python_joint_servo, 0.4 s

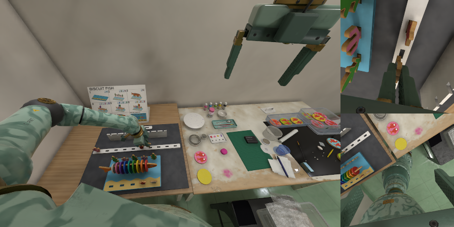R joints 132 26 -100 93 -95 120 -155, 399 -106 593, 0 0 -100, 0 -100 0, 110. L joints 71 49 -114 91 92 -42 -15, 415 254 84, 9 -26 -96, 94 34 0, 7. Torso joints 483. Base. Camera 106 21 722, 67 18 -72, 26 -96 0
right.servo_j([2.307, 0.459, -1.740, 1.617, -1.654, 2.097, -2.712])
right.gripper.move(0.110)
left.servo_j([1.237, 0.861, -1.993, 1.586, 1.600, -0.737, -0.254])
left.gripper.move(0.007)
torso.move(0.483)
base.move(0.000, 0.000, 0.000)

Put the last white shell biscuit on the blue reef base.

left.servo_j([1.347, 1.171, -2.018, 1.996, 1.460, -0.859, -0.082])
